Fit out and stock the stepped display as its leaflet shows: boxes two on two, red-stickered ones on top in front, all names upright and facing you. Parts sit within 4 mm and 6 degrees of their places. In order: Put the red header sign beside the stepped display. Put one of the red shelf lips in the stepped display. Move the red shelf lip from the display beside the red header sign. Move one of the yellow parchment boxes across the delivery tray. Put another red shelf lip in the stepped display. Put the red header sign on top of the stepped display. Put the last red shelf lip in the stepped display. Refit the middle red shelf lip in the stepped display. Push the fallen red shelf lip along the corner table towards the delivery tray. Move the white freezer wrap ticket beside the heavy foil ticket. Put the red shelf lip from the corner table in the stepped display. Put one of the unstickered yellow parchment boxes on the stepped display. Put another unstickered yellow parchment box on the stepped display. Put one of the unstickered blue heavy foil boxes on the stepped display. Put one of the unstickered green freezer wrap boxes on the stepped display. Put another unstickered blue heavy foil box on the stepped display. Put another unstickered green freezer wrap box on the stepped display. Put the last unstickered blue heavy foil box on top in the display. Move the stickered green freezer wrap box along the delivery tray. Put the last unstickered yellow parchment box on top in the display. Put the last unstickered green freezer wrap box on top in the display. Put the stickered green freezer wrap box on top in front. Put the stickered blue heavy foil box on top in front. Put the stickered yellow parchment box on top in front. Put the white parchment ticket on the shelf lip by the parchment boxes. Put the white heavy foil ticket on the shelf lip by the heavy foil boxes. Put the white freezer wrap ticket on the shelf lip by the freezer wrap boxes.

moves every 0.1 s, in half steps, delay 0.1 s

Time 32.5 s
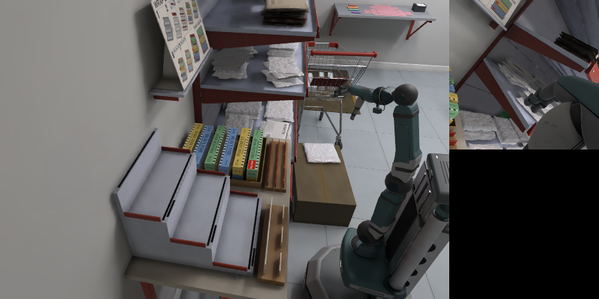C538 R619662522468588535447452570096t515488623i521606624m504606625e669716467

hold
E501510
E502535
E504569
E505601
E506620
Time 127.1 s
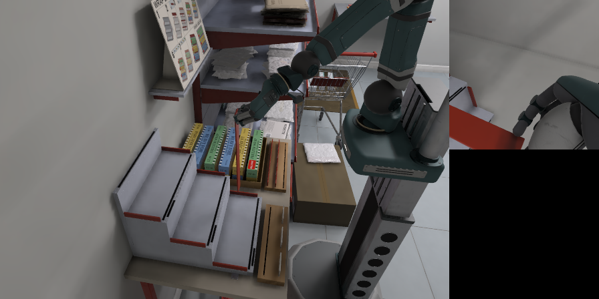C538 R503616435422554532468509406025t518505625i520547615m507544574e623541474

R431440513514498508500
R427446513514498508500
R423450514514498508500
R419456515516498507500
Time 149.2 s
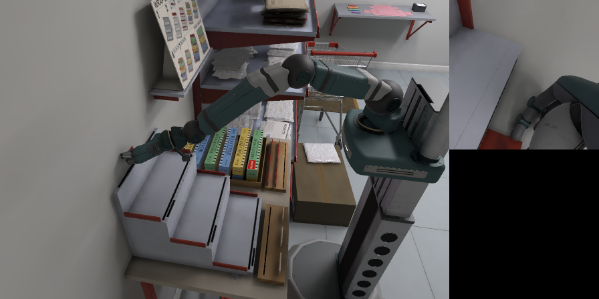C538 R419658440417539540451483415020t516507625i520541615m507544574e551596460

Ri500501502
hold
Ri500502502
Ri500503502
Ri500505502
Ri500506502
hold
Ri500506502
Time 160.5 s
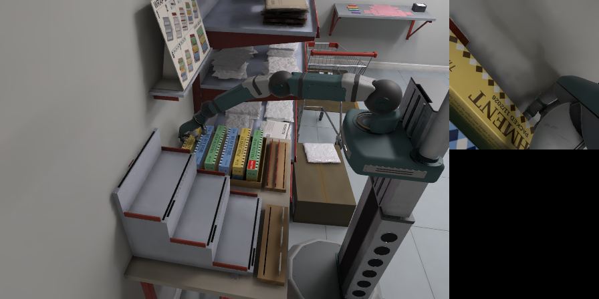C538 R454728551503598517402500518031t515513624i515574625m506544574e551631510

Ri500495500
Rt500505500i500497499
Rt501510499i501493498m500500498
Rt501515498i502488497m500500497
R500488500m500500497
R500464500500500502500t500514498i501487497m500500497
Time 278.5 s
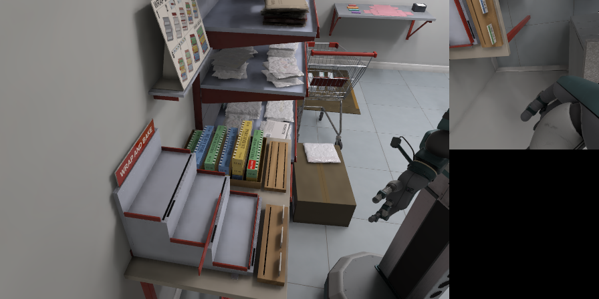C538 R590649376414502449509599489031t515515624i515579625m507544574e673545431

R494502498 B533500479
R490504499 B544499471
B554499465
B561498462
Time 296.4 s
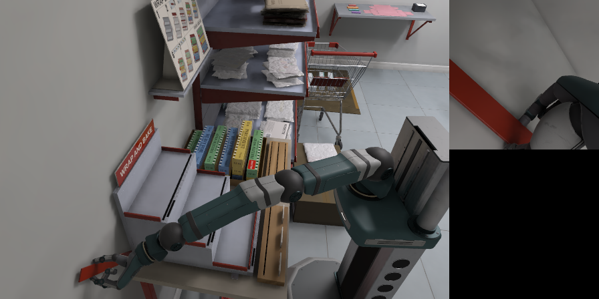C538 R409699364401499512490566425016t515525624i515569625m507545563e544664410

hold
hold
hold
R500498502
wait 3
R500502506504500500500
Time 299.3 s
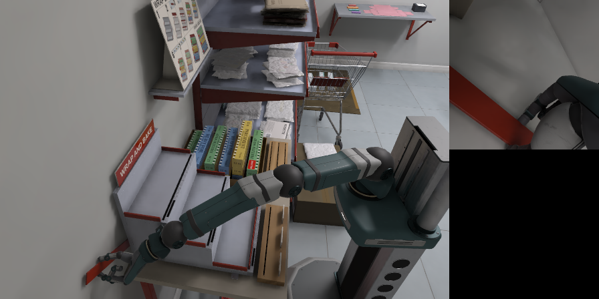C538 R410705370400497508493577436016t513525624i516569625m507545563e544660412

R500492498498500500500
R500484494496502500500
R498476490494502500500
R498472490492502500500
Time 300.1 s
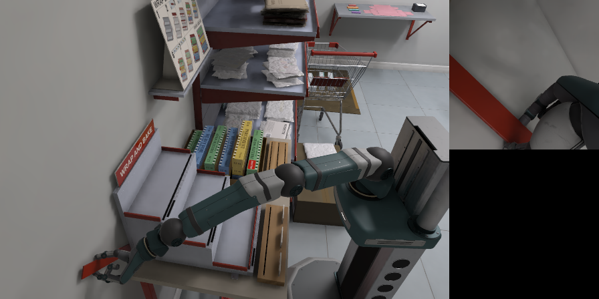C538 R410697367401498510491571430016t516526624i515569625m507545563e545658411

R498472488490502500500
R498472488490502500500
R500472488488502502500
R499470486488502502500
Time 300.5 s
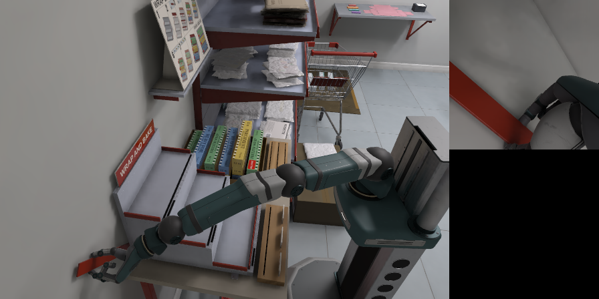C538 R409692364401498512490566425016t515526624i515569625m507545563e545658410

R501472486488502500500
R502474488488502500500
R504474490488502500500
R504480490490502500500
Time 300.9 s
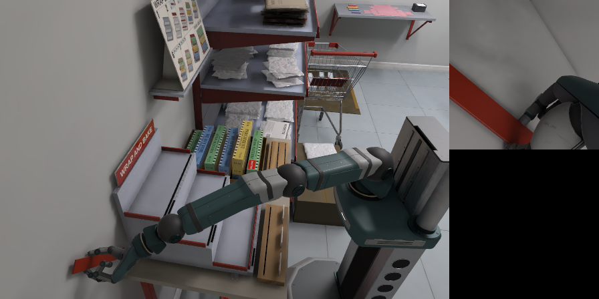C538 R409686362401499514488559420016t515526624i515569625m507545563e545657409

R504488494
R502496498498500500500
hold
hold
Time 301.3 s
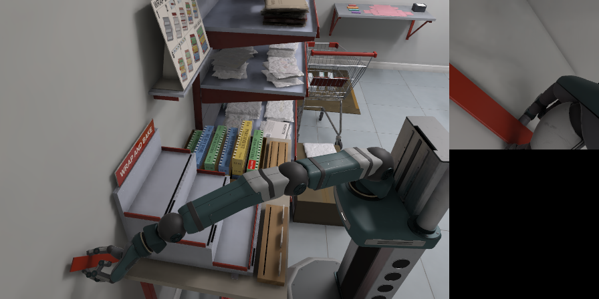C538 R410684361401499515487556418016t515526624i515569625m507545563e546655409

hold
hold
R512492504498500498500
R528482505494502496500
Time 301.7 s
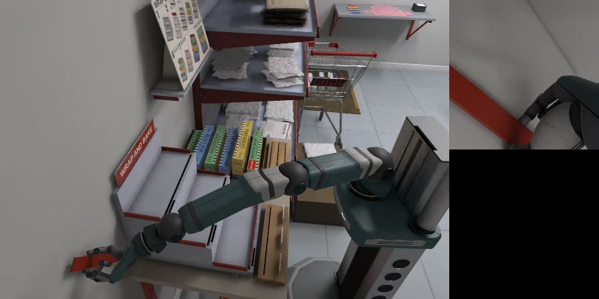C538 R410684361401499515487556418016t515526624i515569625m507545563e546653409

R544466500490502496500
R552458494486502495500
R557448486484502491500
R559438480482502489500t501514496
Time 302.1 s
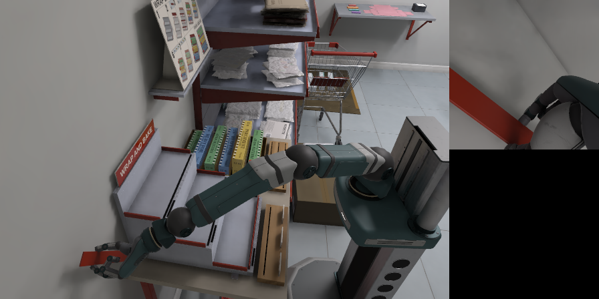C538 R419677360401504516488549414016t515526624i515569625m507545563e553634410

R561430480483502487500
R559430484487500486500
R560432492494500488500
R564436503502498488500
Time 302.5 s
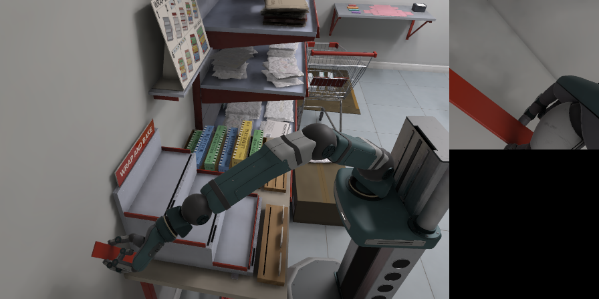C538 R432664356402514516491541409016t515525624i515569625m507545563e563618412

R567442521510496490500
R568450537516496491500
R566462549520494493500
R564474557524494495500
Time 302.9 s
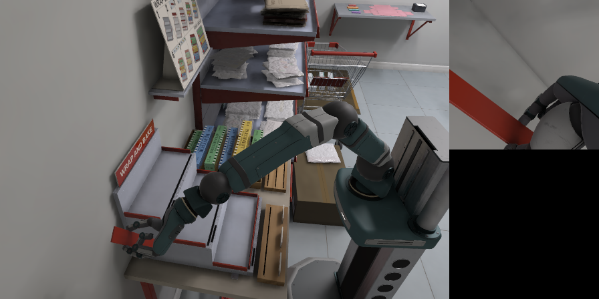C538 R446653361403519514496547412016t515525624i515569625m507545563e575604418

R565486565522494497500
R563496570520496499500
R561506570518496501500
R561514570518496503500
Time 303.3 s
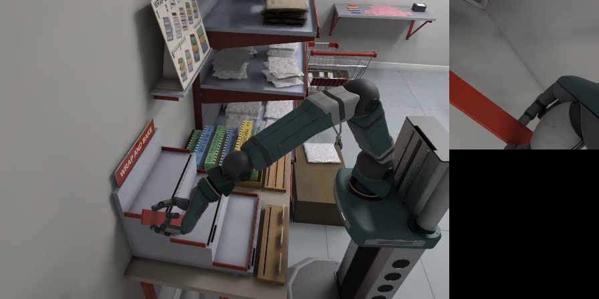C538 R460651373402517513500560420016t515525624i515569625m507545563e588595426

R561522570516496505500
R559526570514498505500
R559528568514498505500
R557532566512498508500
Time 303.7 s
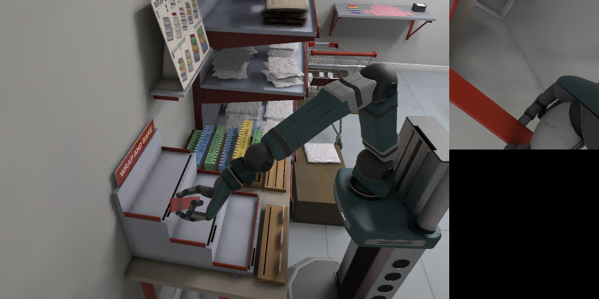C538 R473655387401512512499568427016t515526624i515569625m507545563e599589432

R553536566512500508500
R549540564510502506500
R536542559508504506500
R526540549506504504500
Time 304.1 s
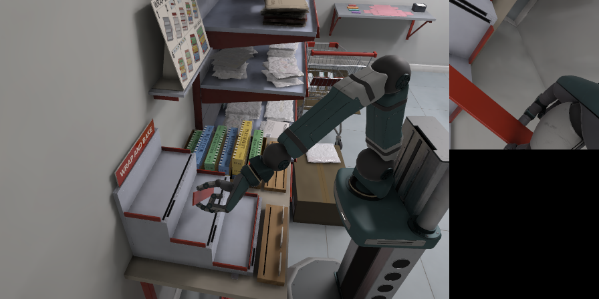C538 R484662399401506513496573432016t515526624i515569625m507545563e606587436

R512534538504504502500
R503526528
R499514516500502500500
R500506508500502500500
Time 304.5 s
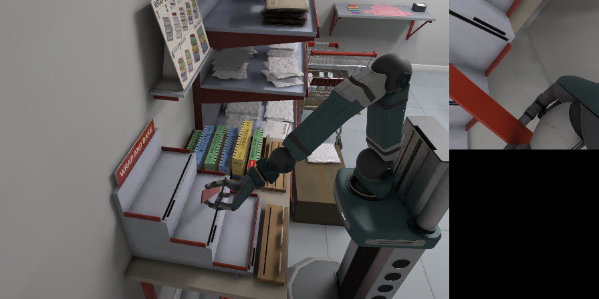C538 R486669406401504515493575434016t515526624i515569625m507545563e605587437

hold
hold
R500510504502500498500
R502518506504500498500
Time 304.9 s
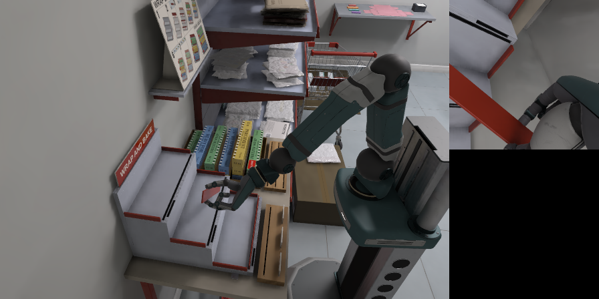C538 R487669407401504515493575434016t515526624i515569625m507545563e605587436

R504524506506498498500
R504524506
R502524508504500500500
R502522508
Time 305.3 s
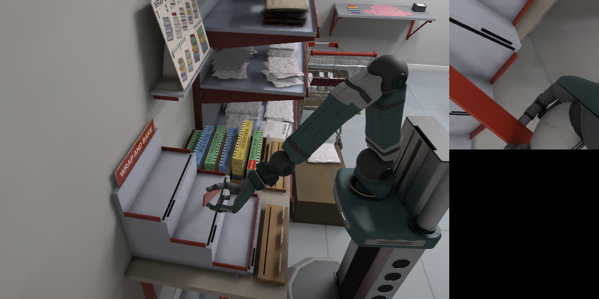C538 R487674408401505515494577436016t515526624i515569625m507545563e602588436

R502516506
R500508502
R500502500498502500500
R500498498496502500500
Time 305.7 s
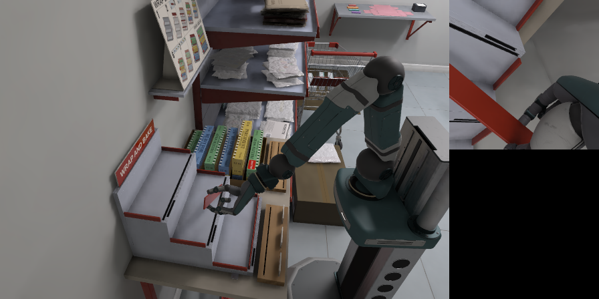C538 R487677409401504515494577437016t515526624i515569625m507545563e601589435

R502494498494502500500
R502492498494502500500
R502492498494502500500
R500492498494502502500
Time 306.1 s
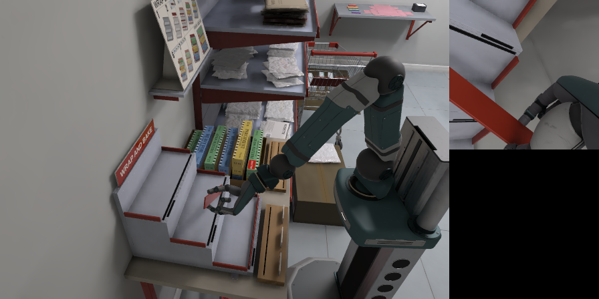C538 R488676408401505516493575434016t515525624i515569625m507545563e602588436

R502492498494502502500
R502492500496502500500
R502492500496502500500
R500494500494502502500
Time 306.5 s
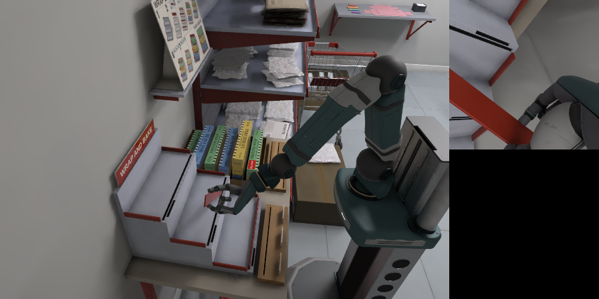C538 R488674408402505518491572431016t515525624i515569625m507545563e603588436

R500496498
hold
hold
hold
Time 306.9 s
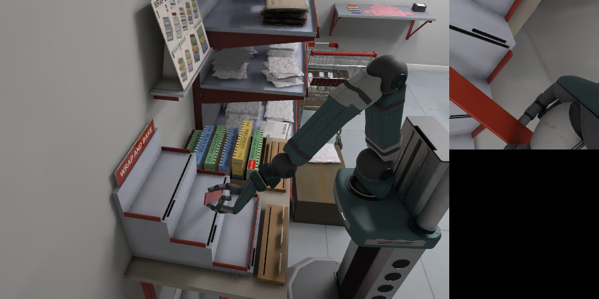C538 R488674408402504518490570430016t515525624i515569625m507545563e603588436

R500508496504498500500
R498518490508494502500
R495528484512490506500
R495532480514488507500
R495538476518486509500
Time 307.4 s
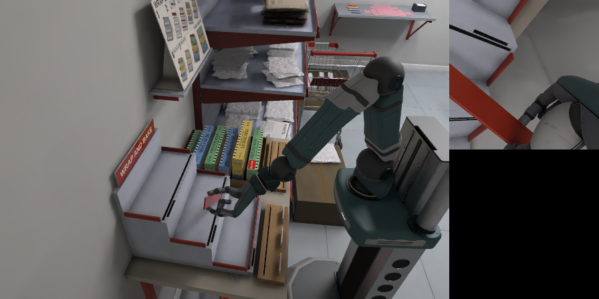C538 R487678405401501514492574434016t515525624i515569625m507545563e598589434

R495540472522484509500
R495542470524482509500
R495544472524482507500
R495546474524484505500
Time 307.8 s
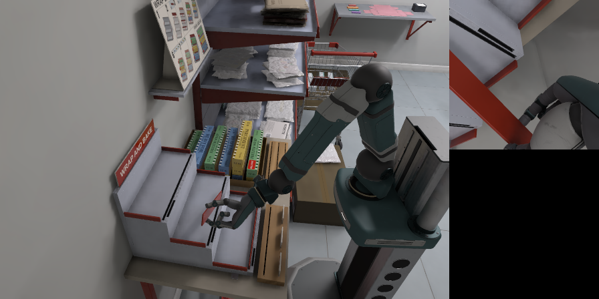C538 R486686399400493502494584445016t515526624i515569625m507545563e589593430

R495548474524484505500
R495550476526484505500
R495550478526484503500
R495550480526484501500
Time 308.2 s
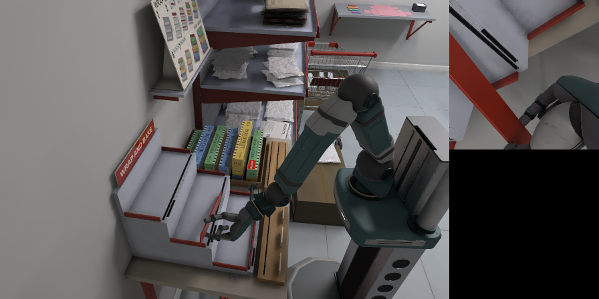C538 R485696394401491488496592461016t515525624i515569625m507545563e581598425

R495550482524484501500
R497546486522486501500
R498540490518488499500
R500532494514490499500
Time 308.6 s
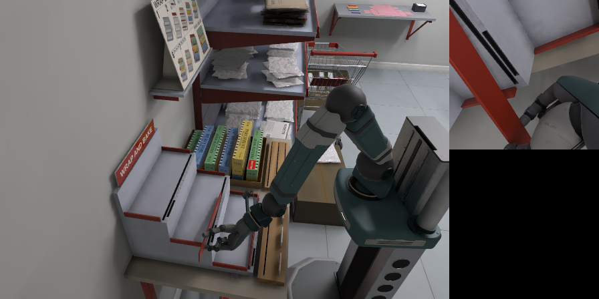C538 R484706390403493476499597476016t515525624i515569625m507545563e574603422

R500524496512494500500
R500512496506496500500
R500504498
hold
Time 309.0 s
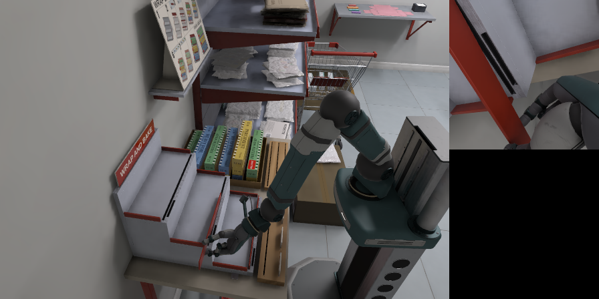C538 R484710389404495472500599483016t515525624i515569625m507545563e573605421

hold
R500508500504498498500
R498514498506496498500
R498516498
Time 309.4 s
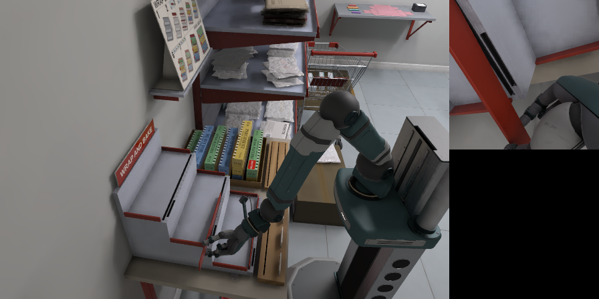C538 R484712389404497471501599485016t515526624i515569625m507545563e572606421

R498514498502498500500
R500514498
R500512498
hold
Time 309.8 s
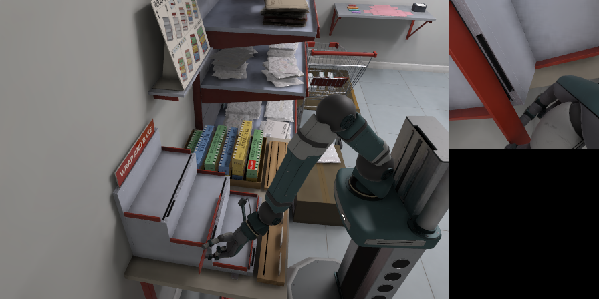C538 R484715389405497470501599486016t514525624i515569625m507545563e570608420

hold
hold
R500500500500500502500t501507499i501492499
Rt501500500i500499500
Rt500498500i500502500
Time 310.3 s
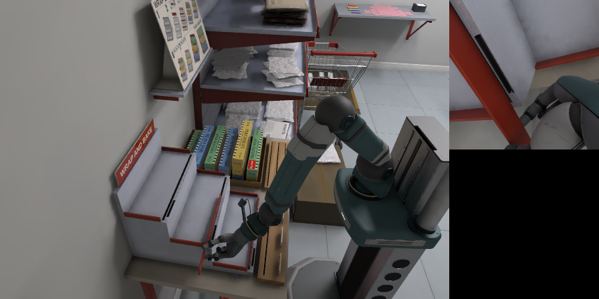C538 R483715389405496470501599486018t514524624i515570625m507545563e570608420

Rt500496500i500504500
Rt500493500i500506500m500499503
Ri500506500m500499506
Ri500503500m500500506
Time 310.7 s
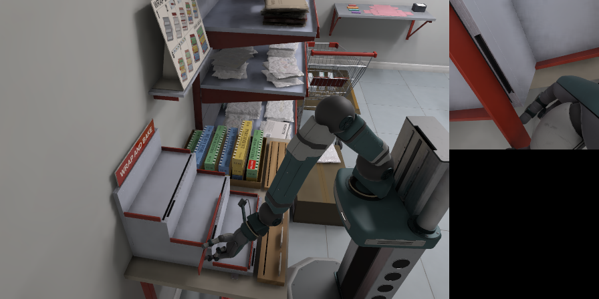C538 R483715388405496470500599486027t514518624i515576625m507544566e570608420

Rt501499500m500500506
Rm499500505
Rm499500504
hold
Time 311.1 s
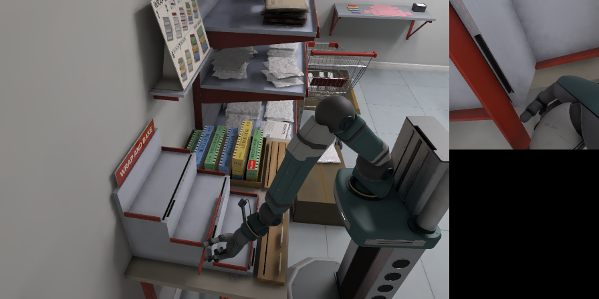C538 R483715388405496470500599486028t515517624i515577625m506544573e570608420

hold
R524498501500498500500m500500501
R546496502496500498500
R555486512480512489500
R549478520463526481500
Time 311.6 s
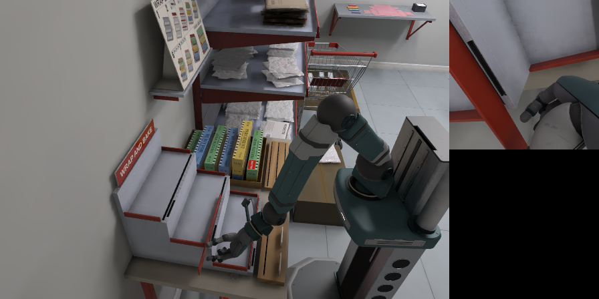C538 R489714389405497470502599484028t515517624i515577625m506544574e573605420

R533474525453536476500
R517476523451542474500
R505478522451544472500
R499478522451544474500
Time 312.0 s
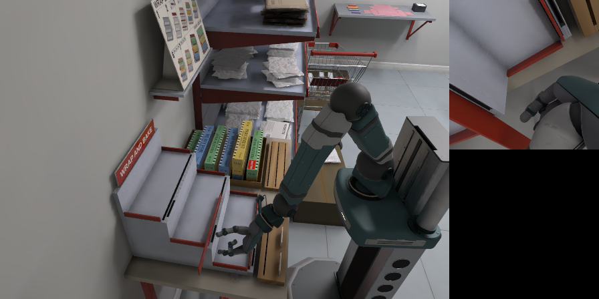C538 R495710395400508496509587451028t515517624i515577625m506544574e581599424

R497478522451544476500
R495478520451546476500
R493480518451546474500
R493480518453546476500
